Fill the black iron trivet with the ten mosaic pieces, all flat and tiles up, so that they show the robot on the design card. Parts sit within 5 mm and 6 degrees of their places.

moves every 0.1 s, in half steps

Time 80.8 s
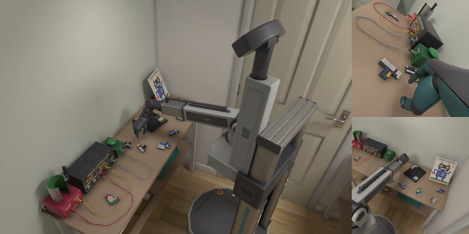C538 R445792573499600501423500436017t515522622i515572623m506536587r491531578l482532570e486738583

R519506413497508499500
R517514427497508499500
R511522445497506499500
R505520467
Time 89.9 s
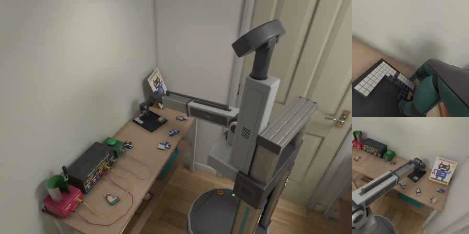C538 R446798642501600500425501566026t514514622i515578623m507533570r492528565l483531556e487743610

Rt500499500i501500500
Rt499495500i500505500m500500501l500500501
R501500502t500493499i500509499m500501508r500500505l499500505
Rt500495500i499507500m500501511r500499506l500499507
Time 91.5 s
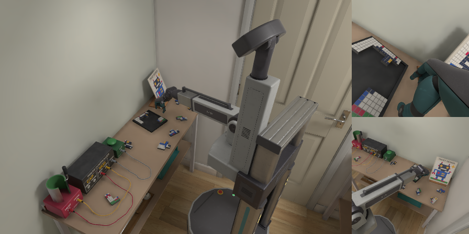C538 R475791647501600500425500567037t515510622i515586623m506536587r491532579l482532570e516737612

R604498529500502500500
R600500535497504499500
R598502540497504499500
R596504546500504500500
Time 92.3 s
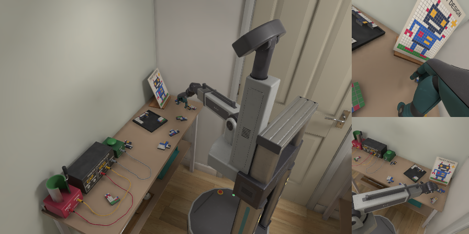C538 R520791664500600499429500571037t515510622i515586623m506536587r491532579l482532570e552737625

R589508544502504499500
R575516537502504499500
R556526528
R534524518
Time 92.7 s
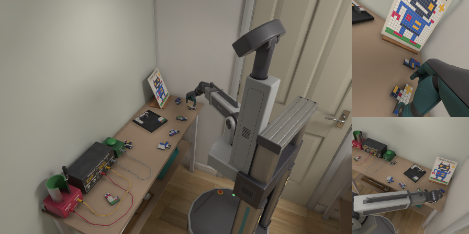C538 R537795672499600500431500572037t515510622i515586623m506536587r491532579l482532570e565740631

hold
R501502502
R498500501
hold
R498502501t500496500i500503499
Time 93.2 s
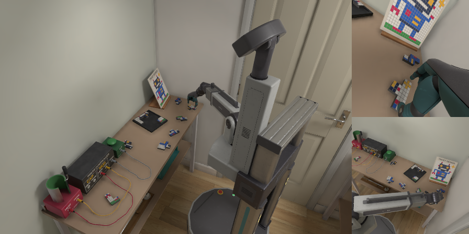C538 R538796673500600500431500572037t515510622i515586623m506536587r491532579l482532570e566741632

R498504501t500492500i500507499
R500506500t500489500i500510498
R501506502t500490500i501509498
R501506502
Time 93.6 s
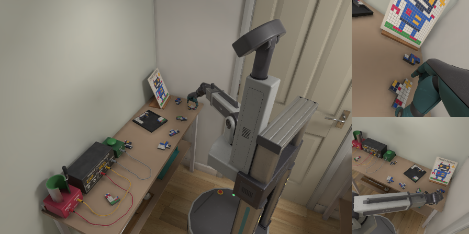C538 R539797673500600500431500572049t515501622i515594621m506536587r491532579l482532570e566742632

Ri500503499
R500510500
R498518501
R498520501
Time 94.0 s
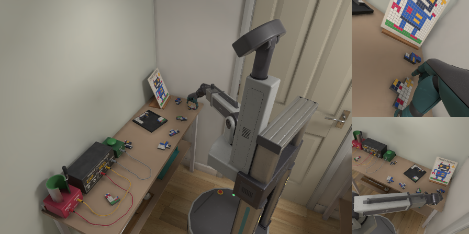C538 R539800673500600500431500572055t515497622i515598620m506536587r491532579l482532570e566744632

R498514501
R500508500
hold
hold
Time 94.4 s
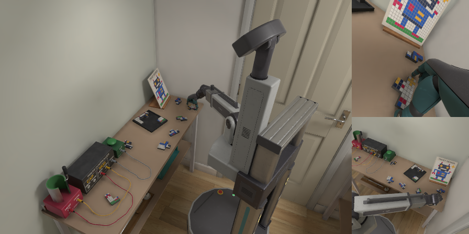C538 R539802673500600500431500572055t515497622i515598620m506536587r491532579l482532570e566745632

hold
Rt500504500i500497501
Rt500507500i500494501
Rt500510500i500491502
Rt500507501i500496501
Ri500496501m500500499r500499498
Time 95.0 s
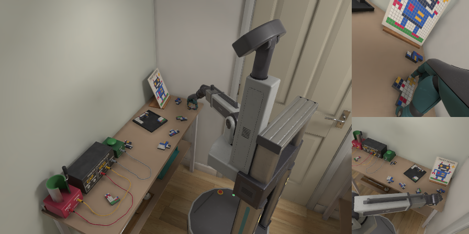C538 R539802673500600500431500572046t515503622i515593622m506536587r491532579l482532570e566745632

Rt500512501i500488502m500498496r500499496l501499497
Rt501519499i501480502l501499496
Rt501520499m500498496r500499496
R498494501t501524497i501479501m501498496r500499496l501499496
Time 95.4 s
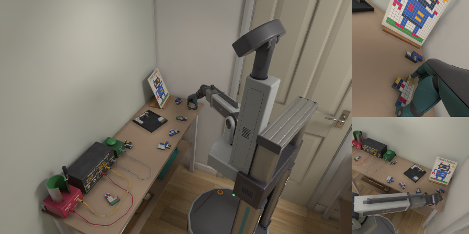C538 R539801673500600500431500572044t515503623i515590622m506534583r492531575l483531566e566745632

R498482501t501525497m501498496r500499496l501500496
R490468498m500499496r500499496
R476458489t501524498m500499496r500499496l501500496
R453460477m500499496r500499496l501500496
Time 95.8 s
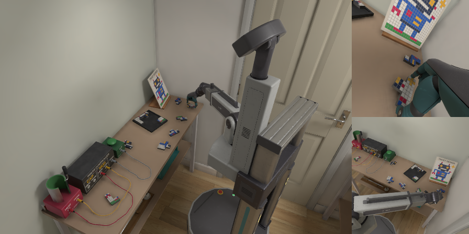C538 R536795672500600500431500572042t515504622i515590622m507533578r492530571l483531562e564740630

R431470467500498500500m500499496r500499496
R416482458498496501500m500499496r500499496l500500497
R406492454m500500496r500500496
R401498453500496500500
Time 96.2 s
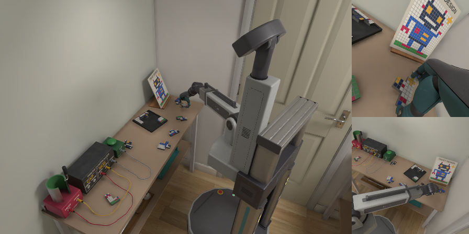C538 R520791663500600500430500571042t515504622i515590622m507531573r492528567l483531558e551736623

R400498454m500501498r500500497
R401498452
R402498449499496503500m500501498r500500497
R404496450
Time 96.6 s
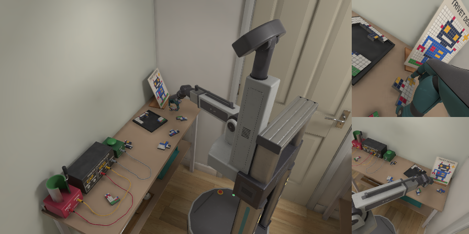C538 R498790653500600500428500570042t515504622i515590622m507532571r492528565l483531557e534736615

R403496453498496501500
R399498463500496500500
R393502479500496500500
R394504498
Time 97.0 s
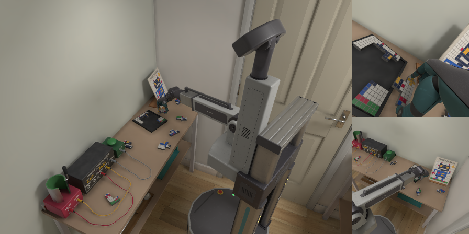C538 R477790645501600500426501568042t515504622i515590622m507533570r492528565l483531557e515736610

R401510517499496503500
R417514525499496503500
R440520524
R465516515
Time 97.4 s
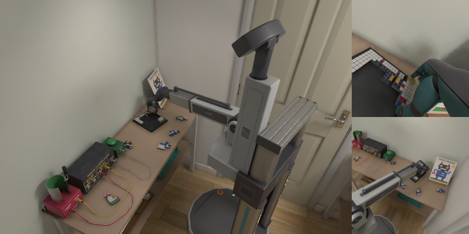C538 R459793648500600499425501566042t515504622i515590622m507533570r492528564l483531557e499739616

R486508508
hold
hold
hold
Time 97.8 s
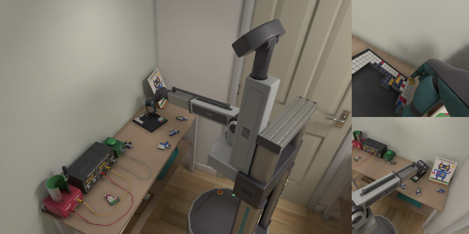C538 R457794649500600499425500566042t515504622i515590622m507533570r492528564l483531557e497740616

hold
R502506499501498502500
R506510498503498503500
R504512500503500503500
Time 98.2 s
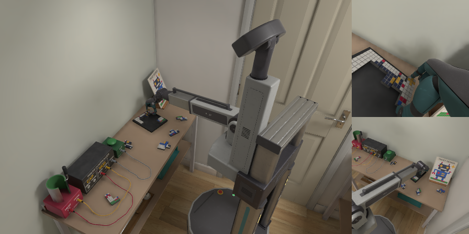C538 R458795649499600501424498565042t515504622i515590622m507533570r492528564l483531557e498741616

R503514501
R501514502
R499512503
R499510503
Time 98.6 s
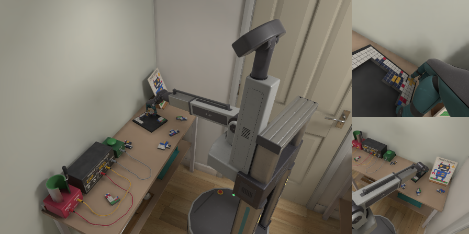C538 R457798649498600501425498566042t515504622i515590622m507533570r492528564l483531557e499744615

R500506504
R500502504
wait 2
Rt500512500i501489501r500500499
Rt500499500i500499500r500500501l501500500
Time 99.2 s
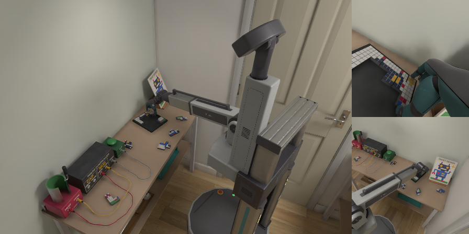C538 R457799649498600501425498566043t515504622i515591622m507533570r492528565l483531557e499744616

Ri500501500r499500500l500500499
Rr500500499l499500500
Rt500499500i500501500r500500499l500500501
Rl500500501
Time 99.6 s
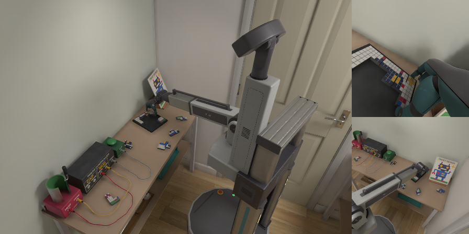C538 R457799649498600501425498566046t515501622i515593622m507533570r492528565l483531556e499744616

Rt500496500i500504499m500500501r500500501
Rt500494500i500506499m500501508r499501505l500499505
Rt500496500i500505499m500502509r499501506l500501509
Rm500502509l500500506
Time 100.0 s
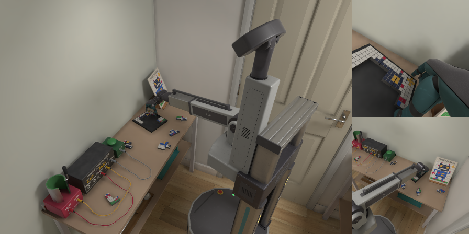C538 R457799650498600501425498566054t515496622i515598620m507534577r492529570l482530562e499744616

R501492502m500502508r500502506l500502508
R501478502m500502507r500502505
R500466500m499501506r500501503l500501506
R500460500r500501503
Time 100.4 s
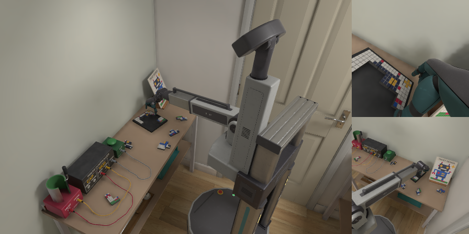C538 R457794649498600501425498566055t515496622i515598620m506536586r492531576l482532568e499741616

R501466502l500501502
R501484502l500501502
Rm500501500
hold
hold
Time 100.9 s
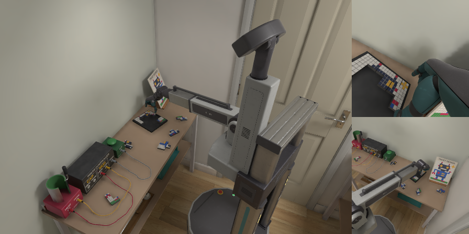C538 R457790649498600501425498566056t515496622i515598620m506537586r492532578l482532570e499737616

R497500484500496500500t500503500i500497501
R492498462500492500500t500506500i500494502
R487498436498486501500t500510500i500491502
R484498418498482501500t500511500i500489502
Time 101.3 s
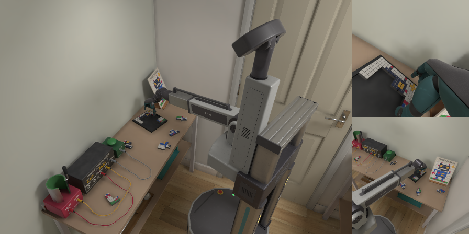C538 R455790639498600501420498560045t515503622i515591622m506537586r492532578l482532570e499737610

R483496405500480500500t500511500i500489501
R481496395499478498500t500509500i500488501
R481496391499476498500t500507500i500489500
R482498392498476501500t500505500i500494500
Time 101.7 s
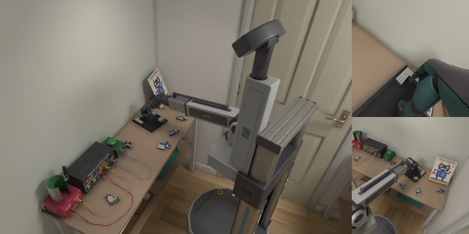C538 R451789617499600501411498546028t515514622i516577623m506537586r492532578l482532570e498736594

R480498393498476501500t500504500i500496500
R480496393497476499500t500505500i500496500
R480496393497478499500t500501500i499500500
R482496392498478501500t500502499i500493499m500499499r500499499l501500500
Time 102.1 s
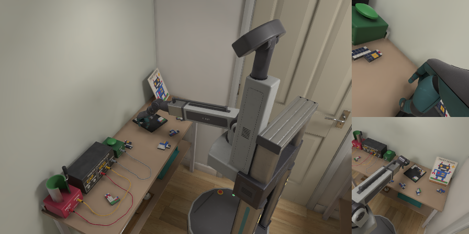C538 R447788596499600501405499532022t515518622i516574623m506537586r492532578l482532570e496735578

R483496394498476501500t500498500i500499500m500500501r500499500l500500501
R481496395497476499500t500501500i500499500
R478496394497476499500i500503500m500500501
R478496394498476501500t500509498i500493499m500499498r500500498l501500499
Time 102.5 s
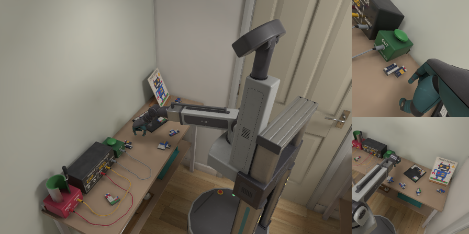C538 R443788573499600500401499515021t515518622i515573623m506536587r492531578l482532571e494734562

R478498394498476501500t500502500i499500500m501500500r500500499l501500500
R478498394497478499500t500501500i500501500
R478498394497478499500t500507499i500495500m500500499r500500498l501500499
R475498393498476501500t500500501i500502500m499500500r499500500l500501501
